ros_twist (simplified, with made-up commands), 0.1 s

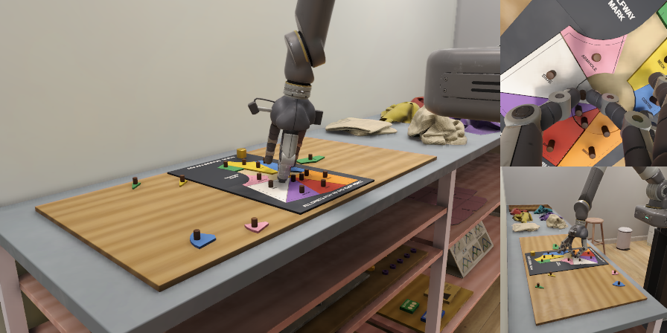R 568 37 42, 15 11 -98, 78 -62 5, 6, tips 0 -17 176, 30 94 176, 0 13 178, -30 95 176. Base. Camera -153 670 315, 77 -58 -26, -60 -80 -3

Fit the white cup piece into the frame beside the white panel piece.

twist: {linear: {x: -0.003, y: 0.001, z: 0.004}, angular: {x: 0.00, y: 0.00, z: 0.00}}
gripper: {position: 0.009}
thumb: {thumb_x: 0.000, thumb_y: -0.011, thumb_z: 0.000}
index: {index_x: 0.000, index_y: 0.000, index_z: 0.000}
middle: {middle_x: 0.000, middle_y: 0.014, middle_z: 0.004}
ring: {ring_x: 0.000, ring_y: 0.000, ring_z: 0.000}
cmd_vel: {linear: {x: 0.000, y: 0.000}, angular: {z: 0.00}}
